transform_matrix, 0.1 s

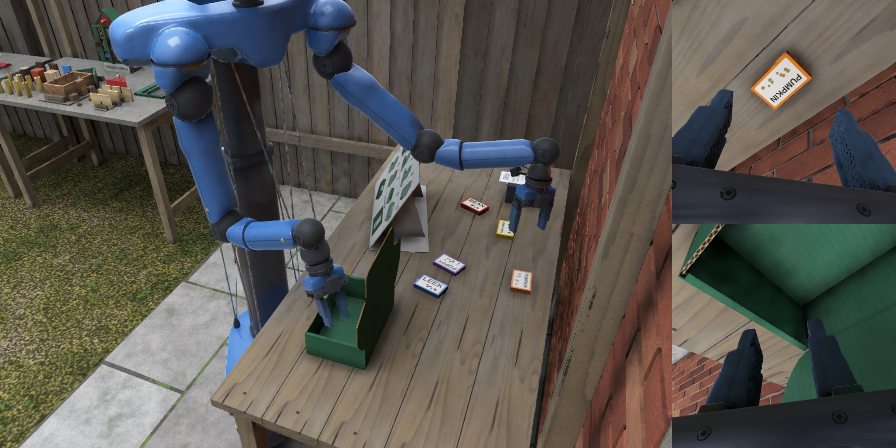R 520 -113 124, 42 0 -91, -1 100 0, 39. L 608 498 176, 4 -12 -99, 39 92 -9, 81. Base. Camera 1306 -638 1057, -68 46 -57, 59 81 -4
right matrix: -0.906 -0.008 0.424 0.520 -0.008 1.000 0.003 -0.113 -0.424 -0.001 -0.906 0.124; gripper: 0.039
left matrix: -0.922 0.386 0.038 0.608 0.379 0.918 -0.117 0.498 -0.080 -0.094 -0.992 0.176; gripper: 0.081
base: 0.000 0.000 0.000

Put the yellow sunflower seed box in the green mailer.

right matrix: -0.906 -0.008 0.424 0.520 -0.008 1.000 0.003 -0.114 -0.424 -0.001 -0.906 0.124
left matrix: -0.872 0.488 0.034 0.568 0.475 0.861 -0.183 0.539 -0.118 -0.144 -0.983 0.158; gripper: 0.084
